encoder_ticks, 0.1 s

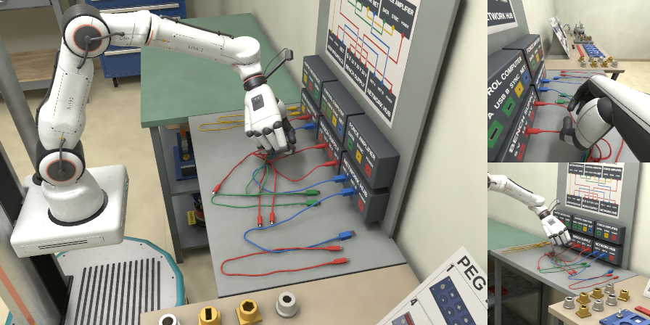R joints -13 18 96 -74 83 127, 692 -51 86, 50 -14 -85, -30 -95 -2, 4, tips 24 48 155, 25 86 157, 8 61 105, -14 57 94, -30 56 84. Torso joints 320. Base. Camera 428 -953 775, 11 78 -62, 99 -16 -3
1904,2257,3138,1210,2992,3495,4,24,48,155,25,86,157,8,61,105,-14,57,94,-30,56,84,320,0,0,2048

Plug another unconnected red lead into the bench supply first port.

1918,2280,3098,1215,3081,3489,5,24,49,155,25,86,157,8,62,105,-14,58,93,-30,56,84,320,0,0,2048
